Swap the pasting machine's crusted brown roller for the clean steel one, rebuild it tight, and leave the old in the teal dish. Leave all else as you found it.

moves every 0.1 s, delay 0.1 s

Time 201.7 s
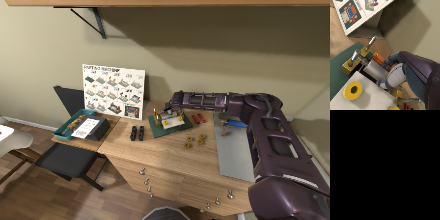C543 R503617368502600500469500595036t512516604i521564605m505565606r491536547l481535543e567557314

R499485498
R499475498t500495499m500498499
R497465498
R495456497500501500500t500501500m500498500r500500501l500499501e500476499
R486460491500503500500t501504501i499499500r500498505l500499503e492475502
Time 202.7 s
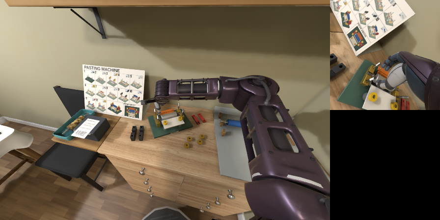C543 R486598357501600500481500598035t513515604i520563605m505563605r491534554l482533548e558545316

R455504469500510500500r500500501e445469501
R459514471499510500500l500500501e443477498
R467525477499508500500e452493498
R478532485e468510501
R489534492e483521504
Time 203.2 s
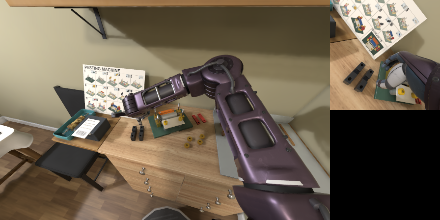C543 R467605344501600500496500600034t513516604i520563605m505563605r491534555l482533550e532533317

R497530497500500501500e492519504
R500523498
R499515498
R499509499
hold
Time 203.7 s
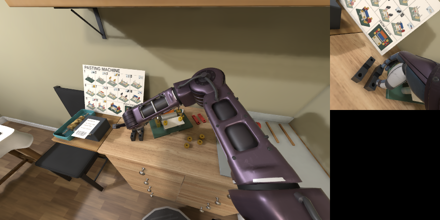C543 R465617343500600500496500600034t513516604i520563605m505563605r491534555l482533550e526542319

hold
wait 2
Rt500498501i500504501m500497499
Rt500490501i498512501m499486490
Rt500481501i496520500m499477476
Rt500478499i495521498m500481467
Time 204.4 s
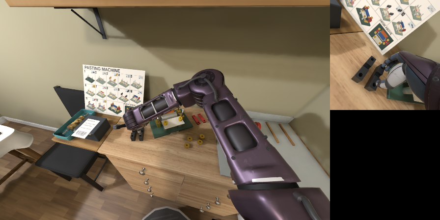C543 R465618343500600500496500600037t512512605i519568606m505557602r491534555l482533550e526542319

Rt500484497i495514497m501489473
Rt500492498m501498485
Rm500498494
Rm500499495
hold
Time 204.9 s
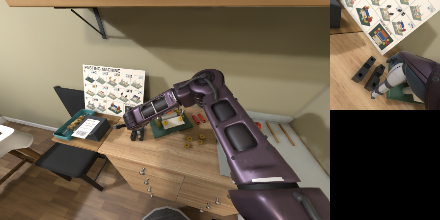C543 R465618343500600500496500600060t512490603i513589604m505537566r491534555l482533550e526542319

R499504499m500500498
R499508499
R499513499
R500515498
R500514498
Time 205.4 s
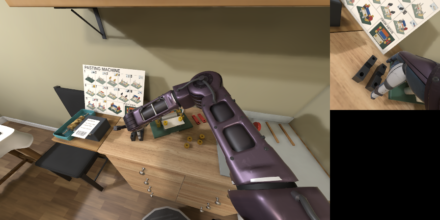C543 R465621343500600500496500600061t512490603i513589604m505536563r491534555l482533550e526544319

R500510499
hold
R499501499
hold
Rt500510501i499490501
Rt500511501i499488501
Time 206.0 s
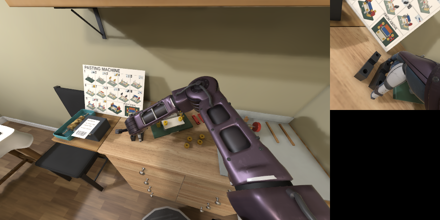C543 R465625343500600500496500600061t512490603i513589604m505536563r491534555l482533550e525548319

Rt500505501i500494501
Rt500505502i501495502m500500499
Rt500512503i501489503m500500497r500500498l501500498
Rt501519502i501482502
Rm500500497r500500497
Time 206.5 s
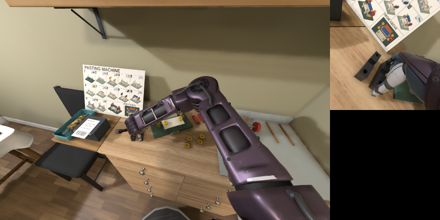C543 R465625343500600500496500600052t512495605i513583605m505536561r491534555l482533549e525548319

Rt500518502m500500497l501500498
Ri500483502r500500498
Rm500500497r500500498l500500498
hold
Rt501517502m500500497r500500498l500500498
hold
R500501499r500501498l500501498
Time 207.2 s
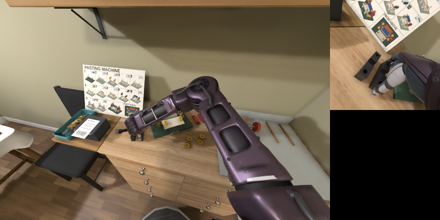C543 R465625343500600500496500600050t512496605i513582605m505536555r492534550l482533545e525548319

R500501500m500501499r500501498
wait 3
R500496499
R500490499m500501499r500501499l500501499
R500480500e502483498
R500470499
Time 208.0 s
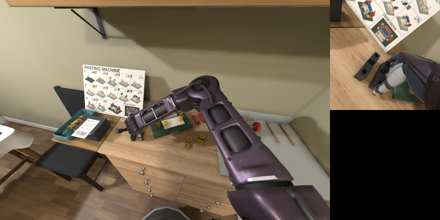C543 R465624343500600500496500600051t512496605i513582605m505538553r492535548l482534543e526547319

R499459498
R500450500
R505449505500499499500
R512453511500497500500e521472493
R522466519500492500500e532482495
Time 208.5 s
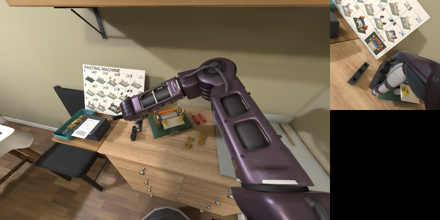C543 R466603344500600500496500600051t512496605i513582605m505538552r492535547l482535542e530534317

R529478526501486500500e541491496
R533490529500484500500e542501497
R532496529500485500500e537505497
R526499525501488500500
R519501518501491500500
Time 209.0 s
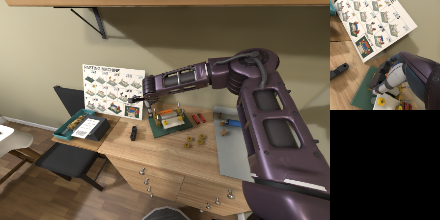C543 R480593356500600500475501597051t512496605i513582605m505538552r492535547l482535542e548530315

R511504510500495500500
R505505504500498500500
R501504501
hold
hold
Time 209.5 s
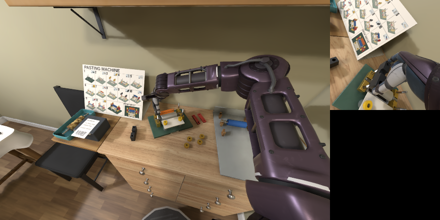C543 R485595362500600500467500594051t512496605i513582605m505538552r492535547l482535542e554532315

hold
hold
hold
R499498498
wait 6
R499501499
R498503499
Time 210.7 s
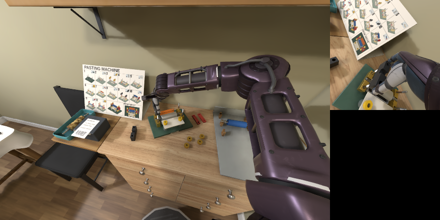C543 R485595362500600500467500594051t512496605i513582605m505538552r492535547l482535542e554532315

R498504499500501500500
R499505499
R499505499
R499506499
R499506499
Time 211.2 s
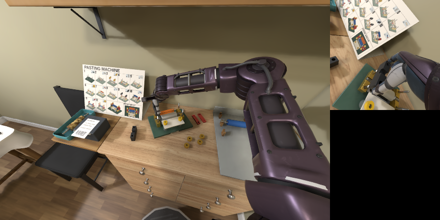C543 R485597362500600500468500595051t512496605i513582605m505538552r492535547l482535542e553534315

R499506499
R499505499
R499505498
R500505498
R500506498
